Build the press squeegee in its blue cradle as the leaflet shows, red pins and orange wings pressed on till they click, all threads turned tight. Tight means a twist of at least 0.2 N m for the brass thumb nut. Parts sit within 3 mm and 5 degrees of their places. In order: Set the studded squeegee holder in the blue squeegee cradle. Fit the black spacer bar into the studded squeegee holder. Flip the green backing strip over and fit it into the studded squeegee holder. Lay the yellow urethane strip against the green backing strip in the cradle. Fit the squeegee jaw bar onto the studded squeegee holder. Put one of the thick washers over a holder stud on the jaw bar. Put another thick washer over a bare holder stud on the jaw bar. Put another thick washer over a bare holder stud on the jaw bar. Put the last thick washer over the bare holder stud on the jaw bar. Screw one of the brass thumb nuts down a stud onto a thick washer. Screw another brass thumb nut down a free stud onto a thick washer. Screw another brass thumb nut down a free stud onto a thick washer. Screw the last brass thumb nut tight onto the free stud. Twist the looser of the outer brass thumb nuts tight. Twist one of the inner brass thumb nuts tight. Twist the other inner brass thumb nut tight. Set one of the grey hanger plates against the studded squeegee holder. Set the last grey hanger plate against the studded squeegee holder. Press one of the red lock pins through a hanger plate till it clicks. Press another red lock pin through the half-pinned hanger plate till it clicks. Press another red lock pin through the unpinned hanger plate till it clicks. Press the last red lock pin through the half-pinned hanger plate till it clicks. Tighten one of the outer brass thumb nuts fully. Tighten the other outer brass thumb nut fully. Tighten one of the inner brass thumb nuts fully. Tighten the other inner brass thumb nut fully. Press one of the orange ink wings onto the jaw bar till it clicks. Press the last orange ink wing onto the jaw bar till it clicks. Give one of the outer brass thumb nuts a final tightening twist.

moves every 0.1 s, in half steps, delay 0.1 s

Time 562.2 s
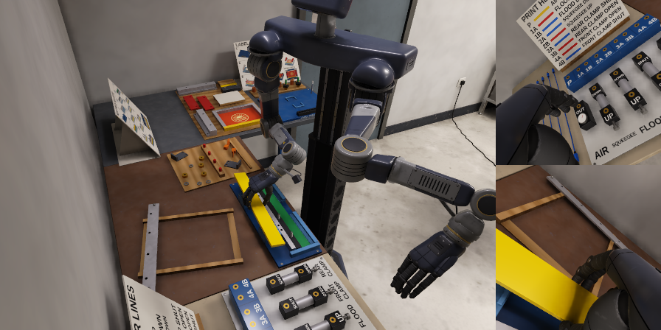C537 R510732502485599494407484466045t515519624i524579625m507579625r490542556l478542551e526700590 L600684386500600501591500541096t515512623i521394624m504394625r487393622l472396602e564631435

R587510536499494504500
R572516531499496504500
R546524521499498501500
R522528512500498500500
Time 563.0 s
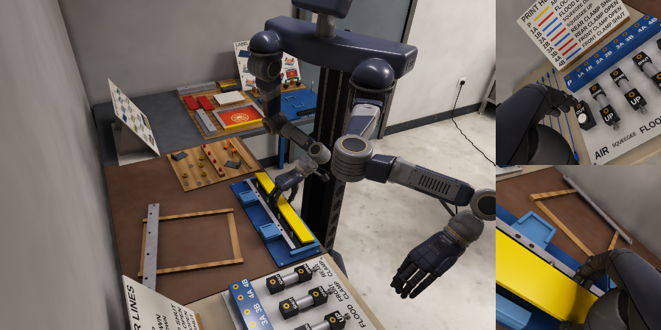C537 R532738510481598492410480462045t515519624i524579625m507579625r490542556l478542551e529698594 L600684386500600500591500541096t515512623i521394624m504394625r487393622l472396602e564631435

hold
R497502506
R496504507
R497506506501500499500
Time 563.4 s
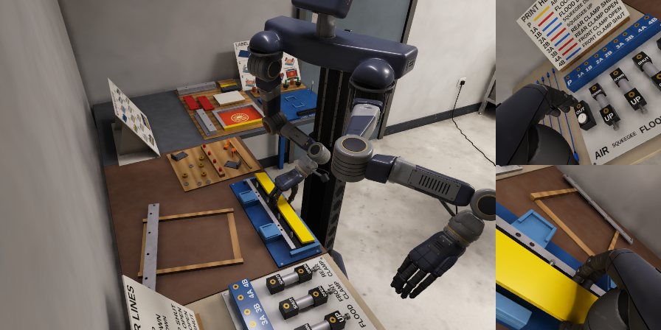C537 R532739511482598492410480462045t515519624i524579625m507579625r490542556l478542551e529698595 L600684386500600500591500541096t515512623i521394624m504394625r487393622l472396602e564631435

R499508504503500500500
R499506501
R501502499
R501502499497500500500
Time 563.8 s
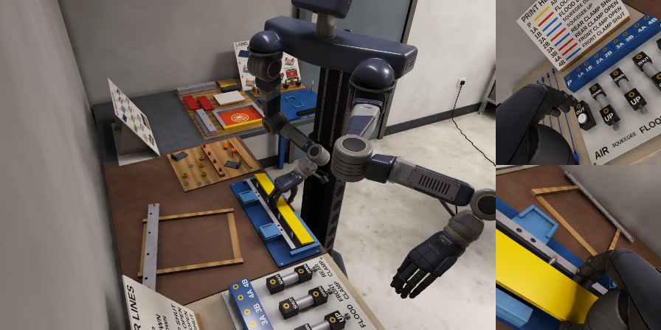C537 R532741511482598494410481462045t515519624i524579625m507579625r490542556l478542551e529698594 L600684386500600500591500541096t515512623i521394624m504394625r487393622l472396602e564631435

R500504503
R499504504499500499500
R499504504499500499500
R502502504
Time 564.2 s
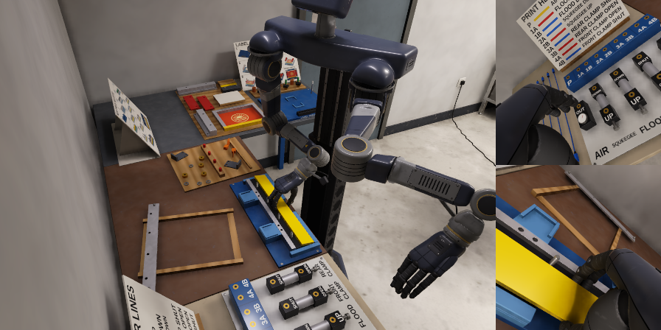C537 R532742510482598493409481462045t515519624i524579625m507579625r490542556l478542551e529699594 L600684386500600500591500541096t515512623i521394624m504394625r487393622l472396602e564631435

R503500506
hold
hold
hold
hold
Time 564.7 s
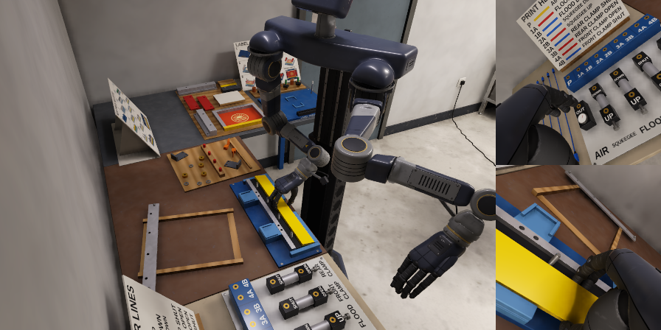C537 R532742511482598492410481462045t515519624i524579625m507579625r490542556l478542551e529698595 L600684386500600500591500541096t515512623i521394624m504394625r487393622l472396602e564631435

hold
R500500503
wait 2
R500502503499500499500t501511498i500494499m499494499
Rt500503500i500499500m500499500
Rt500499500i500501500m500501500
Rt500498500i500503500m500503500
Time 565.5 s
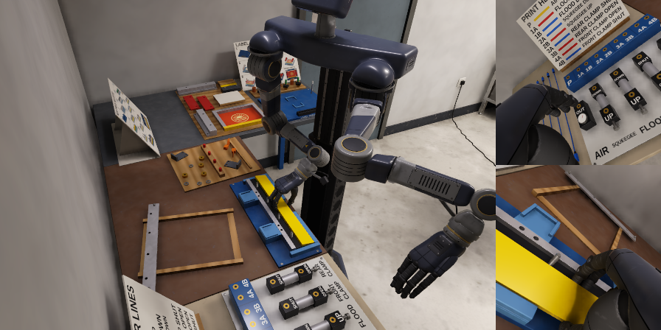C537 R532743511482598492410480462046t515518624i524579625m506579625r490542556l478542551e529698595 L600684386500600500591500541096t515512623i521394624m504394625r487393622l472396602e564631435

Rt500497500i500504500m500504500
Rt500493500i500506500m500506501r500500501l500500501
Ri500503500m500507501r500500503l500499504
Ri500501500m500506501r500499503l500499503
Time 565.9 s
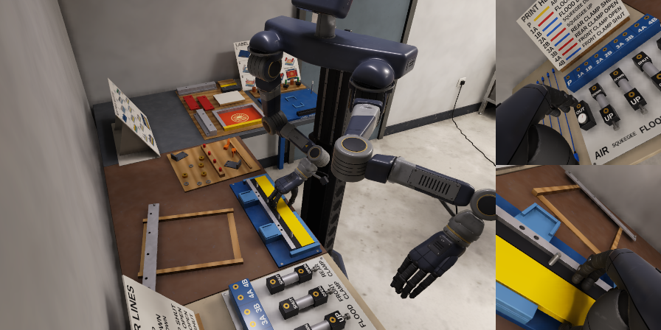C537 R532743511482598492409480462054t515514625i524583625m506582624r490542556l478542551e529698595 L600684386500600500591500541096t515512623i521394624m504394625r487393622l472396602e564631435

Rm500505501r500498507l501498505
Rl500499503
Rr500500504l500500503
Rr500500502l500500502
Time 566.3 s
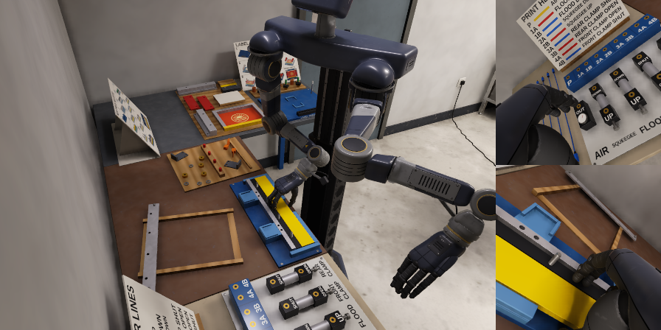C537 R532743511482598492409481462061t515510624i524584625m506588626r490540563l478540556e529698595 L600684386500600500591500541096t515512623i521394624m504394625r487393622l472396602e564631435

Rr500500502
Rm500499500
Rl501500501
R500494503
R500476503m500498500
R492464500t500504500i500495500m500495500
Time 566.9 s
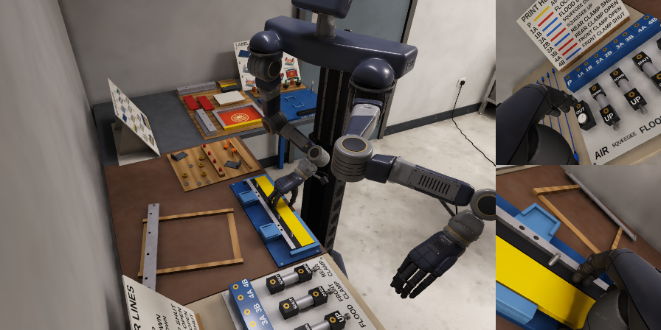C537 R532743511482598492409481462062t515510624i524584625m506588626r490540566l479540559e529698595 L600684386500600500591500541096t515512623i521394624m504394625r487393622l472396602e564631435

R467468492500502500500
R441476481501504499500t500504500m500495500
R415484471501504496500t500501500i500499500m500499500
R395488467501506496500t501515498i499492499m500492498r500500499l500500499
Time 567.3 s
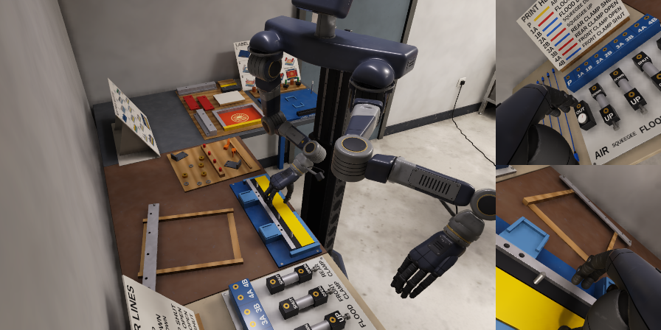C537 R526736508483598493409481463053t515513625i524580625m506583626r490540566l479540559e528699594 L600684386500600500591500541096t515512623i521394624m504394625r487393622l472396602e564631435

R386490464501506496500t500502500i500499500m500498500r499500500l500499501
R384492462501506496500t500498500i500501500m500498500r500500501
R384492462501506496500r500500501
R384494462501506496500
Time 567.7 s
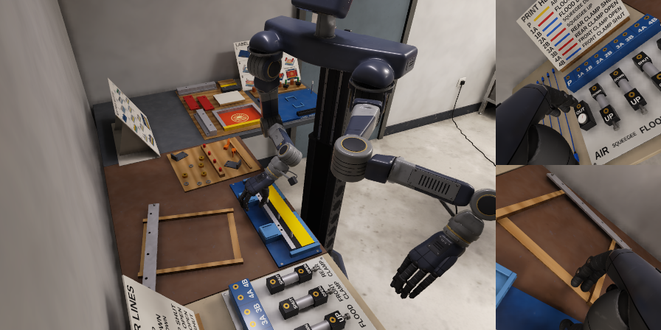C537 R502734500487599495407486467045t515518624i524577625m506579625r490540566l479539559e524700589 L600684386500600500591500541096t515512623i521394624m504394625r487393622l472396602e564631435

R382494463501508496500t500499500
R381496462501508496500
R384496462500506494500
R384498462500506494500e413484450
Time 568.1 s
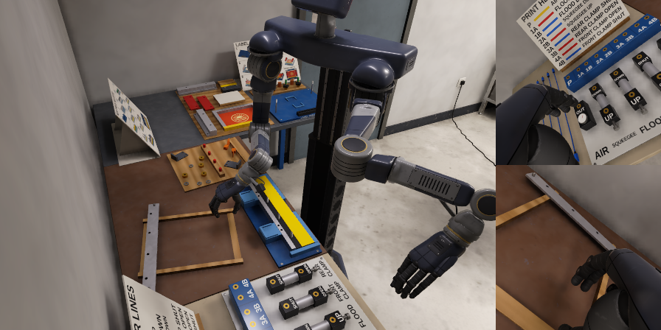C537 R476733491490599497404490472050t515514624i524579625m506579625r490540566l479539560e510702577 L600684386500600500591500541096t515512623i521394624m504394625r487393622l472396602e564631435

R382498463501506496500
R382498463501506496500
R385500463500506494500
R385500463500506494500
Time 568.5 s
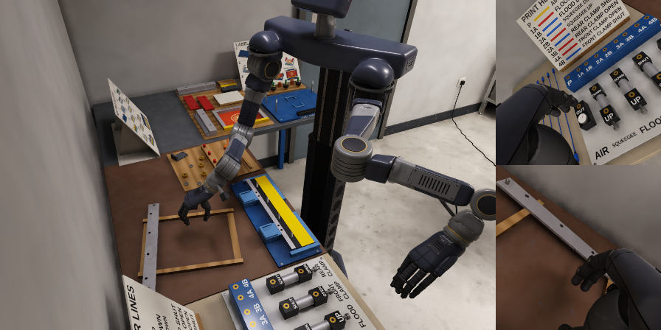C537 R450733482494600499403494476050t515514624i524579625m506579625r490540566l479539560e491697566 L600684386500600500591500541096t515512623i521394624m504394625r487393622l472396602e564631435

R386502461501506496500
R389506464500506497500
R402510468500506497500
R422514475500506497500
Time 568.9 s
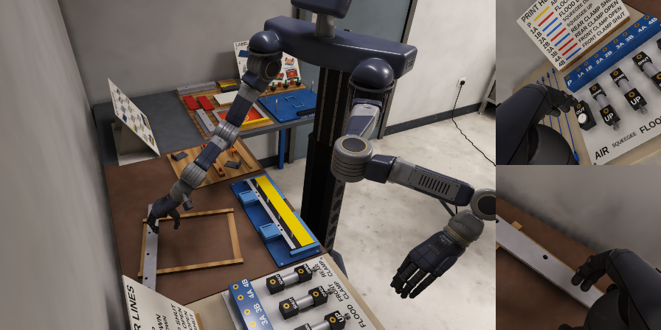C537 R424734473499600500402499481050t515514624i524579625m506579625r490540566l479539560e477687553 L600684386500600500591500541096t515512623i521394624m504394625r487393622l472396602e564631435

R455522486
R484528496
R499518504
R502504504
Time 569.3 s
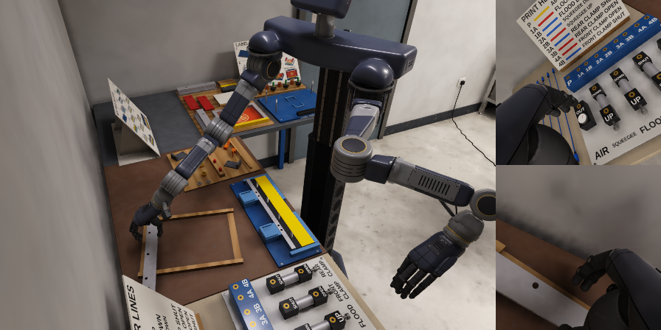C537 R413738469501600500401501484050t515514624i524579625m506579625r490540566l479539560e473680545 L600684386500600500591500541096t515512623i521394624m504394625r487393622l472396602e564631435

hold
hold
R503512503
R504524504
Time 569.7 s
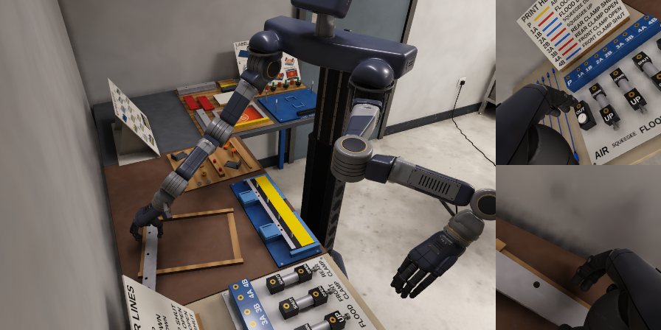C537 R413739469500600500401500484050t515514624i524579625m506579625r490540566l479539560e473680545 L600684386500600500591500541096t515512623i521394624m504394625r487393622l472396602e564631435

R504526504
R502520504
R502518504
R500516503
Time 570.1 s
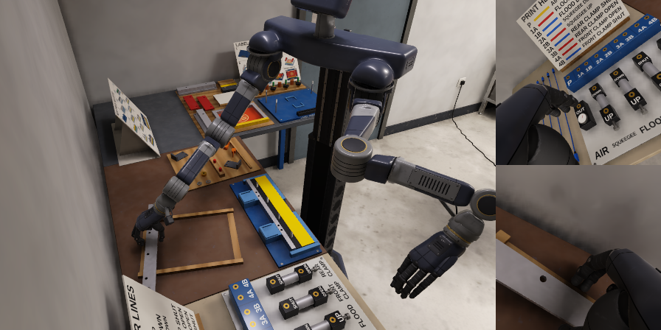C537 R413744469500600500401500484050t515514624i524579625m506579625r490540566l479539560e474680545 L600684386500600500591500541096t515512623i521394624m504394625r487393622l472396602e564631435

R500510503
hold
hold
Rt500505500i500496500m500496500
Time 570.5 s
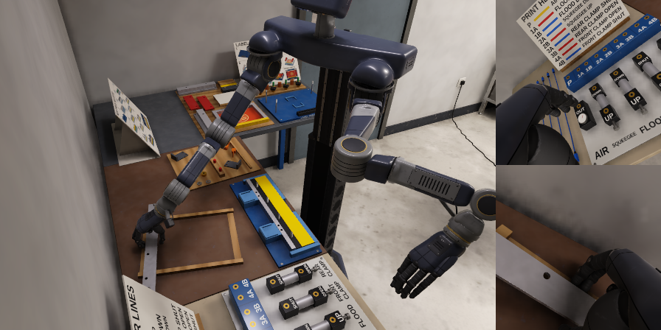C537 R413747469500600500401500484050t515514624i524579625m506579625r490540566l479539560e474680544 L600684386500600500591500541096t515512623i521394624m504394625r487393622l472396602e564631435

Ri500495500m500495500
Rt500505500m500495500
Rt500504500i500495500m500495500
Rt500504500i500501500m500495500
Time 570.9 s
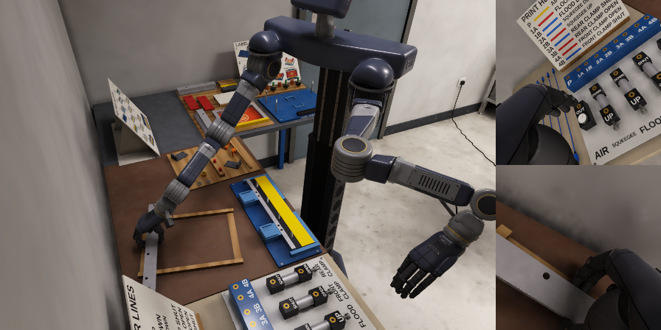C537 R413747469500600500401500484040t515519624i524575625m506575625r490540566l479539560e474680544 L600684386500600500591500541096t515512623i521394624m504394625r487393622l472396602e564631435

Rt499500500m500500499
Rt500506499i500497500m500498499r500500499l500501499
Rt501513497i499493499m500494498r500500497l501500498
Rt502519496i499490499m500491498l501500497
Rr500500497l501500497
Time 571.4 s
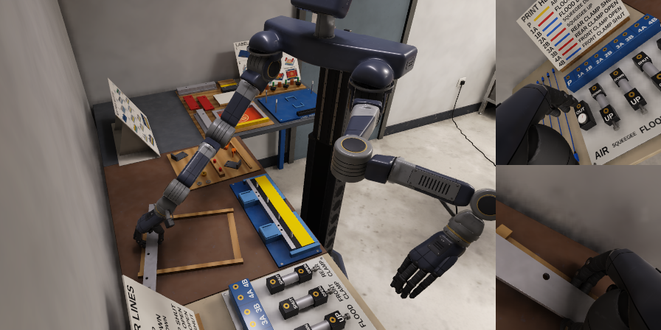C537 R413747469500600500401500484037t515521624i524573625m507573625r490540565l479539558e474680544 L600684386500600500591500541096t515512623i521394624m504394625r487393622l472396602e564631435

Rt501518496i499491498m499490497r500500497
Rr500500497l501500497
Ri499491498r500500497
Rr500500497l500500498
Rr500501497l500500498
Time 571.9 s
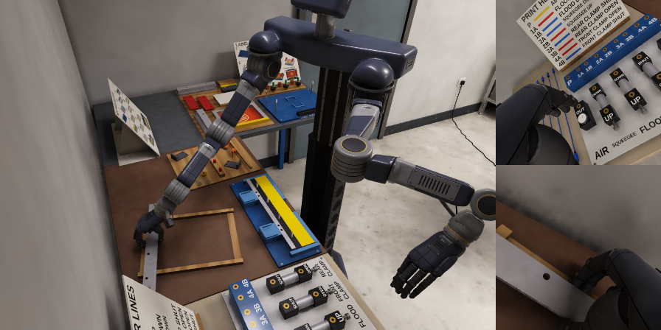C537 R413747469500600500401500484036t515522624i523573625m506573625r490540561l480539555e474680544 L600684386500600500591500541096t515512623i521394624m504394625r487393622l472396602e564631435

R502496504
hold
Rr499501498l500501499
hold
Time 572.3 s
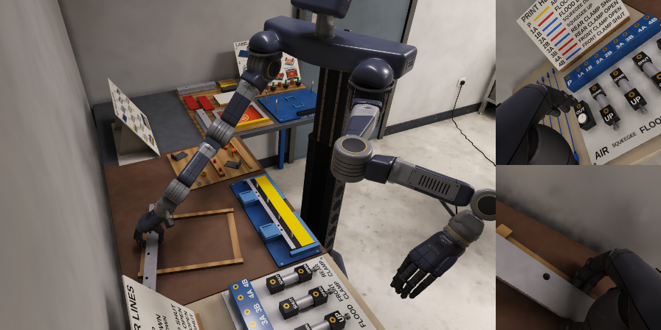C537 R414747469500600500401500484036t515522624i523573625m506572625r490541557l479540552e474680544 L600684386500600500591500541096t515512623i521394624m504394625r487393622l472396602e564631435

hold
R504480504500498500500
R513462506r500502499l500501499e494506519
R540460515500498500500
R568468527500496500500
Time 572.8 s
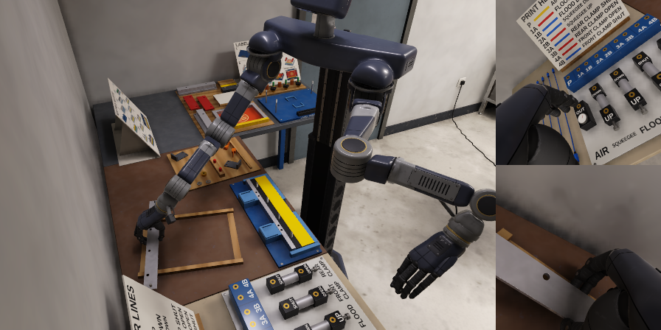C537 R416742469500600500402500483036t515522624i523573625m506572625r490542556l478541551e474681546 L600684386500600501591500541096t515512623i521394624m504394625r487393622l472396602e564631435

R588472534500494500500
R598476538500494500500
R602480536500494500500
R602482536501494499500
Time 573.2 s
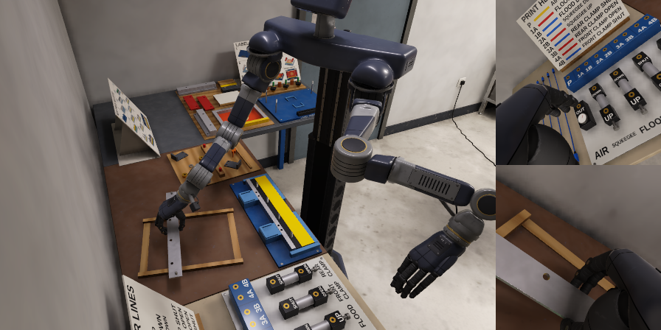C537 R435737476499600500402499479036t515522624i523573625m506572625r490543556l478541551e481691558 L600684386500600500591500541096t515512623i521394624m504394625r487393622l472396602e564631435

R602484536501494499500
R601486538500494500500e550524540
R602488539500492500500
R602488539501492499500
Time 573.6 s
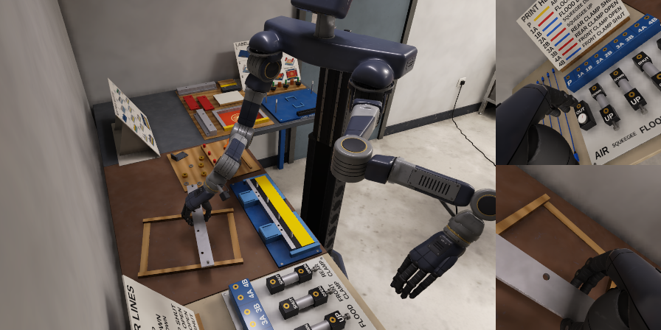C537 R458733484499600499403499474036t515522624i523573625m506572625r490543556l478541551e493698567 L600684386500600501591500541096t515512623i521394624m504394625r487393622l472396602e564631435

R604488538501494499500
R602490536500494500500
R602492536500494500500
R602492539501494499500
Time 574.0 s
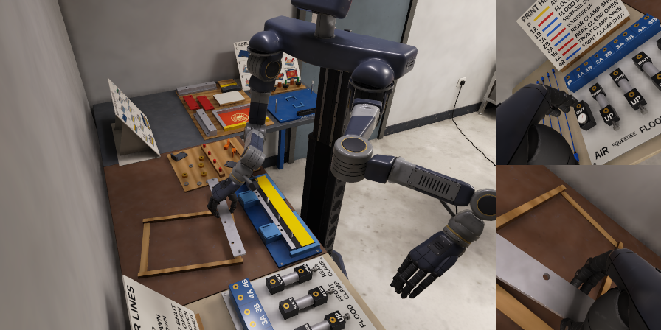C537 R480731492500600500405499469036t515522624i523572625m506572625r490543556l478541551e507701576 L600684386500600500591500541096t515512623i521394624m504394625r487393622l472396602e564631435

R602492539501494499500
R601494538500494500500
R602498536500494500500
R601500538501494499500
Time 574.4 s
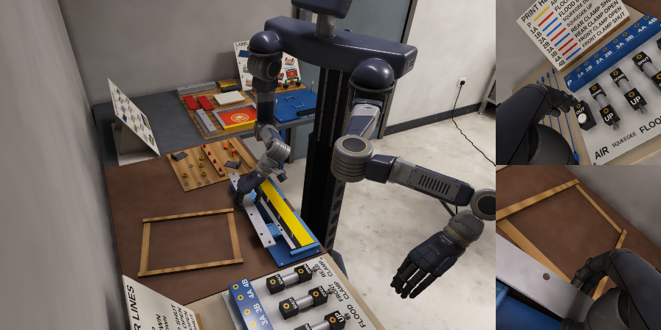C537 R503730500500600500406499465036t515522624i523572625m506572625r490543556l478541551e518701584 L600684386500600500591500541096t515512623i521394624m504394625r487393622l472396602e564631435

R595502535501494499500e517496520
R584508530500494500500e511496515
R555518523500496500500e506498511
R529524513
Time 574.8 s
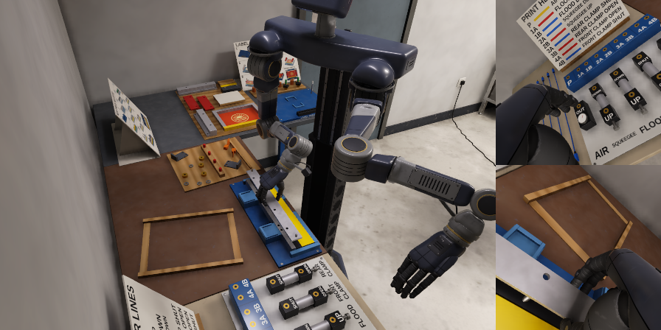C537 R523732506500600500408499461036t515521624i523572625m506572625r490543556l478541551e522700589 L600684386500600500591500541096t515512623i521394624m504394625r487393622l472396602e564631435

R510516507
hold
hold
hold
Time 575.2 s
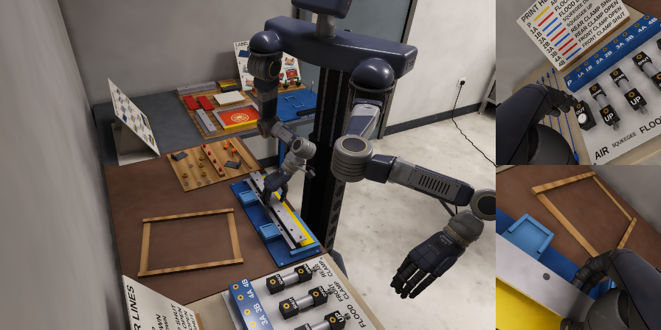C537 R525735507500600500408500461036t515522624i523572625m506572625r490543556l478541551e523700590 L600684386500600500591500541096t515512623i521394624m504394625r487393622l472396602e564631435

R500498503
R500502503500498497500
R499506504
R500506506
R500506503
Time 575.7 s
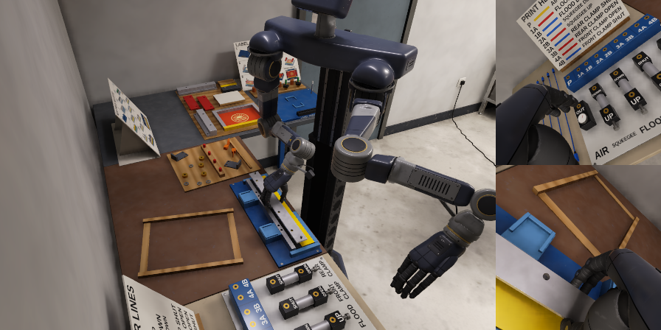C537 R525736507501600500408501460036t515522624i523572625m506572625r490543556l478541551e524700592 L600684386500600500591500541096t515512623i521394624m504394625r487393622l472396602e564631435

R500506503
R500506503
R500506503
R500506503
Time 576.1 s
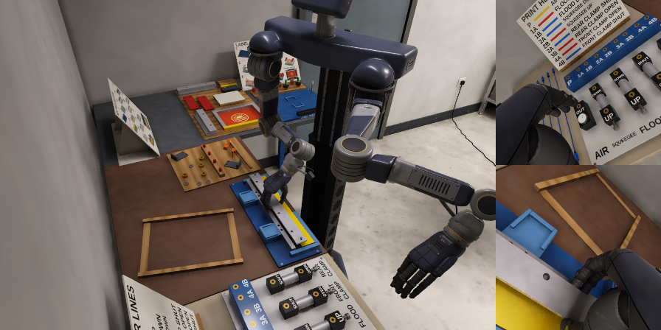C537 R525738507501600500408501460036t515522624i523572625m506572625r490543556l478541551e524700592 L600684386500600500591500541096t515512623i521394624m504394625r487393622l472396602e564631435

R500506503
R499504504
hold
R500498503
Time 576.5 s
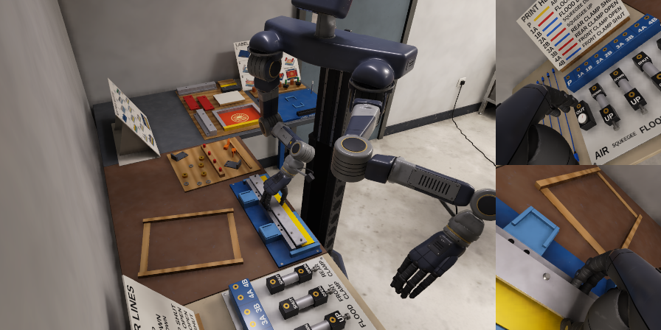C537 R525739507501600500408501460036t515521624i523572625m506572625r490543556l478541551e525700593 L600684386500600500591500541096t515512623i521394624m504394625r487393622l472396602e564631435

Rm500491498l500501500
R500498503501500499500
hold
hold
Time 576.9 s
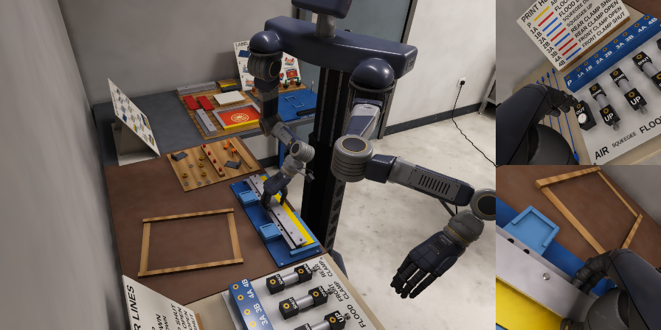C537 R525739507502600501408502460036t515522624i523573625m506572625r490543556l478542551e525700593 L600684386500600500591500541096t515512623i521394624m504394625r487393622l472396602e564631435

hold
hold
R500500503
R500502503
hold
